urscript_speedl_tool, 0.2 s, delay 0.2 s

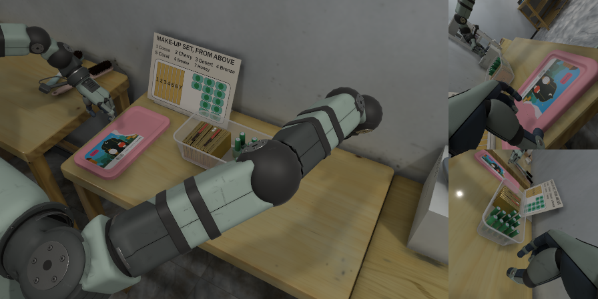R 188 649 633, 1 100 1, -55 0 83, 13, tips 13 21 105, 13 57 106, 5 37 62, -8 34 55. L -351 736 857, 10 99 -5, -86 11 50, 36, tips 13 -4 97, 13 -69 93, 5 -37 62, -8 -34 56. Base. Camera 795, -1 71 70, 100 1 0

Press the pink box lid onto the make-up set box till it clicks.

speedl(in_tool([0.000, 0.000, 0.000, 0.00, 0.00, 0.00]), a=5) # right
rq_move(215) # right
set_thumb([0.000, 0.000, 0.000]) # right
set_index([0.000, 0.000, 0.000]) # right
set_middle([0.000, 0.000, 0.000]) # right
set_ring([0.000, 0.000, 0.000]) # right
speedl(in_tool([-0.001, 0.000, 0.004, 0.00, 0.00, 0.00]), a=5) # left
rq_move(199) # left
set_thumb([0.005, -0.016, 0.001]) # left
set_index([0.001, 0.007, -0.001]) # left
set_middle([0.000, 0.000, 0.000]) # left
set_ring([0.000, 0.000, 0.000]) # left
set_base([0.000, 0.000, 0.00])
